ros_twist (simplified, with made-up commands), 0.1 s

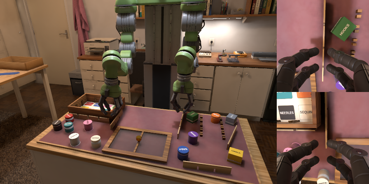R 538 -133 924, 0 -12 -99, -2 99 -12, 15, tips 18 -16 146, 18 15 146, -18 15 146, -18 -15 146. L 427 196 924, 0 0 -100, 3 100 0, 15, tips 18 16 147, 18 -15 147, -18 -15 147, -18 15 147. Base. Camera 1259 251 1374, -87 -29 -40, -30 95 -3

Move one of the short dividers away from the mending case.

right_twist: {linear: {x: 0.002, y: 0.000, z: -0.007}, angular: {x: 0.00, y: 0.00, z: 0.00}}
right_gripper: {position: 0.015}
right_thumb: {thumb_x: 0.000, thumb_y: 0.000, thumb_z: 0.000}
right_index: {index_x: 0.000, index_y: 0.000, index_z: 0.000}
right_middle: {middle_x: 0.000, middle_y: 0.000, middle_z: 0.000}
right_ring: {ring_x: 0.000, ring_y: 0.000, ring_z: 0.000}
left_twist: {linear: {x: -0.001, y: 0.001, z: -0.009}, angular: {x: 0.00, y: 0.00, z: 0.00}}
left_gripper: {position: 0.015}
left_thumb: {thumb_x: 0.000, thumb_y: 0.000, thumb_z: 0.000}
left_index: {index_x: 0.000, index_y: 0.000, index_z: 0.000}
left_middle: {middle_x: 0.000, middle_y: 0.000, middle_z: 0.000}
left_ring: {ring_x: 0.000, ring_y: 0.000, ring_z: 0.000}
cmd_vel: {linear: {x: 0.000, y: 0.000}, angular: {z: 0.00}}
